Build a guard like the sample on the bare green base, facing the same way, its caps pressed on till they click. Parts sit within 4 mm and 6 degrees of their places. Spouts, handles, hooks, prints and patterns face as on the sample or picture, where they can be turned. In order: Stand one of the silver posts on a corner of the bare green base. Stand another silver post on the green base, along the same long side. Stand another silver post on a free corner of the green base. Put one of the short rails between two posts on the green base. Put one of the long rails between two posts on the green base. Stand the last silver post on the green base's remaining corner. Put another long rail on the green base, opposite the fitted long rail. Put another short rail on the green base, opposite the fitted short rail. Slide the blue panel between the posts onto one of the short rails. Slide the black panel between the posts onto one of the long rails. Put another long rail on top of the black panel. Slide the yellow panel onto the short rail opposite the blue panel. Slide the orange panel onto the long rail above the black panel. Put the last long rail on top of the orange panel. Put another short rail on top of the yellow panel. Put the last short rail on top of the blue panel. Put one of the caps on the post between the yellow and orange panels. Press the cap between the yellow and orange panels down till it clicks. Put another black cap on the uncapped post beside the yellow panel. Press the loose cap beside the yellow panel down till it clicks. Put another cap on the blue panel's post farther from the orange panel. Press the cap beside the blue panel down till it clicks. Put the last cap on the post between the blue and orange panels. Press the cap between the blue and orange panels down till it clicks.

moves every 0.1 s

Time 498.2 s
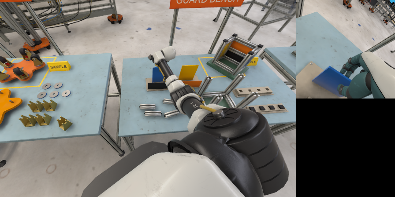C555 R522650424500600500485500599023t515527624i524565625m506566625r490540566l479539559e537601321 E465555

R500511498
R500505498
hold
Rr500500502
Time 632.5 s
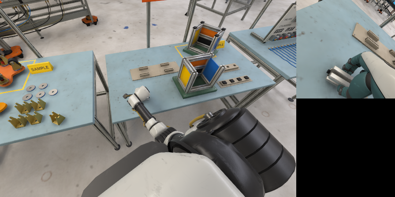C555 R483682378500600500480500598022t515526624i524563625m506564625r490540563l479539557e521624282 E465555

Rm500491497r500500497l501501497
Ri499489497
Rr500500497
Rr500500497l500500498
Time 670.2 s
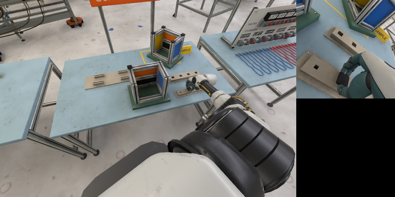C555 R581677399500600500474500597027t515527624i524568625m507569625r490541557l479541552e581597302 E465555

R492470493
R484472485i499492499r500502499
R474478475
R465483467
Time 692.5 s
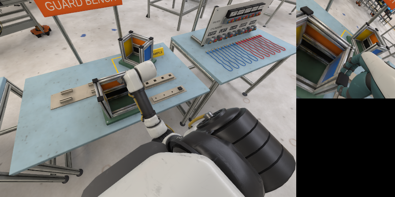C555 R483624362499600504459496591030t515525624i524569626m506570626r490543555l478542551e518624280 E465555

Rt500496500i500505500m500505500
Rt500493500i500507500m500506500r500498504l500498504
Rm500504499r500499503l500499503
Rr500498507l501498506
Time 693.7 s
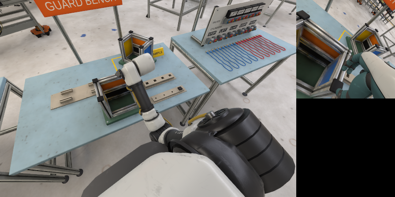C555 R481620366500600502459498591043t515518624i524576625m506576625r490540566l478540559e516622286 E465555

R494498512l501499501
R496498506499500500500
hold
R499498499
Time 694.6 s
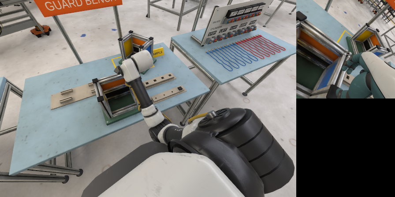C555 R480621369500600500459500591043t515518624i524576625m506576625r490540566l479539560e515620290 E465555

R500509498
R499510498
R499512499
R499516499i500500501
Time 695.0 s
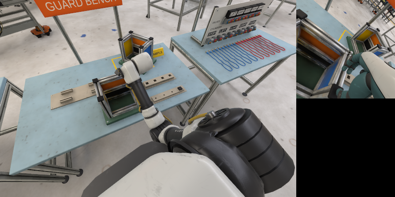C555 R480623370500600501460499591043t514517623i524576625m506576625r490540566l479539560e516621290 E465555

R499519499t501500501
R499521500
R499522500
R499521500500500499500t502499502
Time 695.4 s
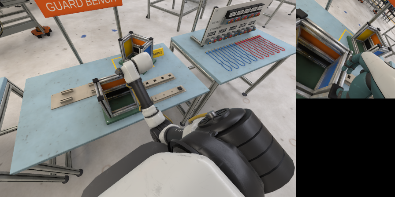C555 R480623371500600500460500592043t514518623i524576626m506576625r490540566l479539560e516621291 E465555

R499518499
R499513499
R500505499
R500497498t502500502
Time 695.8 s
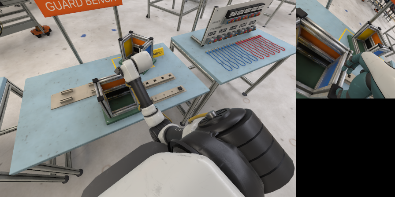C555 R480622370501600498460502591043t515518625i524576626m506576625r490540566l479539560e515620291 E465555

R499492498
R499490498
R499491498t500500499
Rt499500498
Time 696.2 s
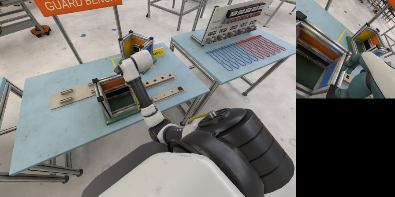C555 R480620369500600500460500592043t516518625i524576626m506576625r490540566l479539560e515620290 E465555

hold
hold
hold
R501495499
R503492500
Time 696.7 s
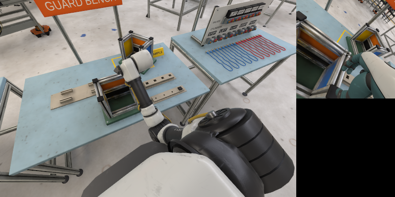C555 R481620369500600500460500591043t515517624i524576626m506576625r490540566l479539560e515620290 E465555

R509496503
R517505506
R528514510
R536521514
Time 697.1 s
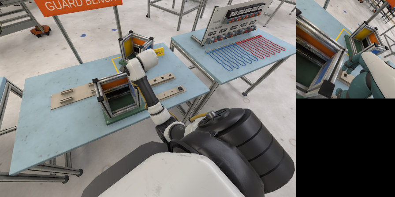C555 R486620371500600500460500591043t515517624i524576626m506576625r490540566l479539560e525621293 E465555

R542525516
R544526517
R545527517
R544527517500499500500
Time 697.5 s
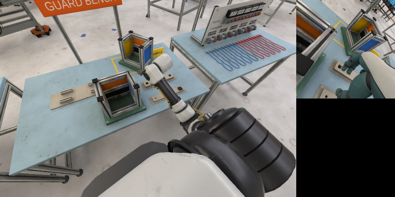C555 R505633379500600500460500591043t515517624i524576626m506576625r490540566l479539560e554617296 E465555

R544527517
R545527518
R545527518
R545527517
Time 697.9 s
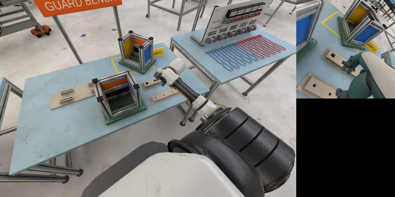C555 R523644386500600500459501591043t515517624i524576626m506576625r490540566l479539560e575607296 E465555

R545528517
R544527518
R545527518
R544527518
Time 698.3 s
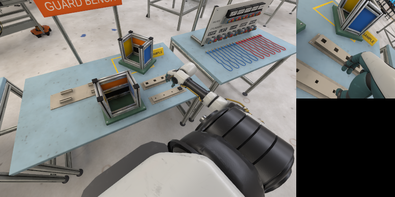C555 R542656394500600500459500591043t515517624i524576626m506576625r490540566l479539560e582600298 E465555

R544527518
R542526518
R537523514
R529521511
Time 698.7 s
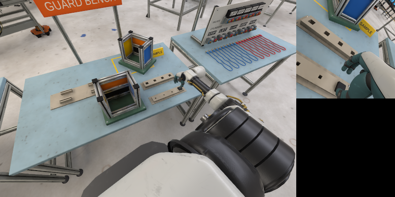C555 R559668401500600500459500591043t515517624i524576626m506576625r490540566l479539560e579599302 E465555

R517516506
R506512502
hold
R499500499
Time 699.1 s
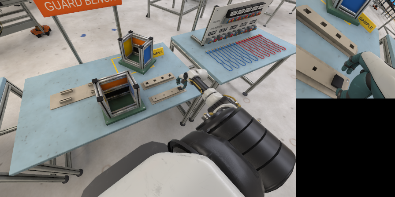C555 R564673403500600500459500591043t515517624i524576626m506576625r490540566l479539560e575600305 E465555

hold
hold
R499502499
R499505499
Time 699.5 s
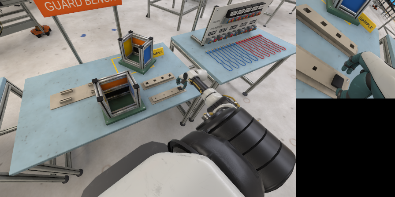C555 R564674403500600500459500591043t515517624i524576626m506576625r490540566l479539560e574600305 E465555

R499510499
R499513499
R499512499
R499508499
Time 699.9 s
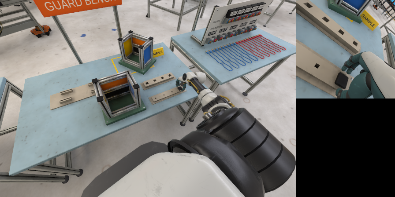C555 R564680403500600500459500591043t515517624i524576626m506576625r490540566l479539560e570602307 E465555

R499503499
hold
hold
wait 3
R499497498
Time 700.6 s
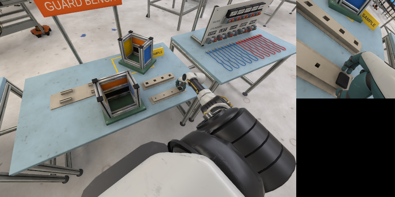C555 R564681403500600500459500591043t515517624i524576626m506576625r490540566l479539560e569602307 E465555

hold
R500497498
hold
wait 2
Rt500505500i500494499m500496500
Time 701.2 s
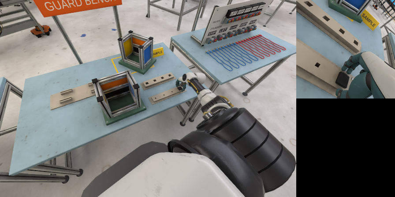C555 R564680403500600500459500591043t515518624i524575626m506576625r490540566l479539560e569602307 E465555

hold
Ri500494500m500496501
Rt500503500i500496500m500496500
Rt500503500i500496500m500495500
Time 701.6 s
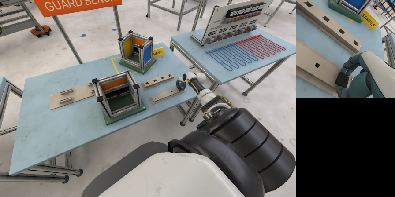C555 R564680403500600500459500591032t515523624i524569625m506571626r490540566l479539560e570602307 E465555

R499499498t500503500i500495500m500494500
Rt500503500i499500500m500499500
Rt500501500i499499500m500498499
Rt500506499i499497499m500496498r500500498l500500499
